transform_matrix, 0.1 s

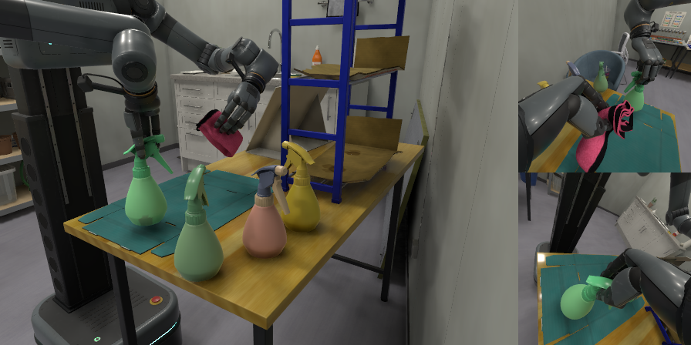R 474 -84 195, -1 -1 -100, -76 65 0, 10, tips 15 30 124, 24 57 125, 6 58 125, -14 58 121. L 505 137 215, -41 -50 -76, -76 65 -2, 6, tips 12 -27 123, 24 -48 124, 6 -50 126, -12 -46 120. Base. Camera 1148 -534 413, -58 75 -34, 79 61 -1
right matrix: -0.646 -0.764 -0.010 0.474 -0.764 0.646 -0.011 -0.084 0.015 0.000 -1.000 0.195; gripper: 0.010; thumb: 0.015 0.030 0.124; index: 0.024 0.057 0.125; middle: 0.006 0.058 0.125; ring: -0.014 0.058 0.121
left matrix: -0.506 -0.761 -0.406 0.505 -0.573 0.648 -0.502 0.137 0.645 -0.021 -0.764 0.215; gripper: 0.006; thumb: 0.012 -0.027 0.123; index: 0.024 -0.048 0.124; middle: 0.006 -0.050 0.126; ring: -0.012 -0.046 0.120
base: 0.000 0.000 0.000

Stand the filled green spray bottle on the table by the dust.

right matrix: -0.897 -0.443 -0.006 0.475 -0.443 0.897 -0.002 -0.086 0.006 0.000 -1.000 0.203; gripper: 0.000; thumb: 0.022 0.070 0.106; index: 0.022 0.034 0.114; middle: 0.006 0.045 0.119; ring: -0.013 0.052 0.119
left matrix: -0.513 -0.745 -0.428 0.505 -0.577 0.668 -0.471 0.141 0.636 0.005 -0.772 0.218; gripper: 0.000; thumb: 0.021 -0.063 0.108; index: 0.022 -0.027 0.113; middle: 0.006 -0.037 0.118; ring: -0.012 -0.044 0.119
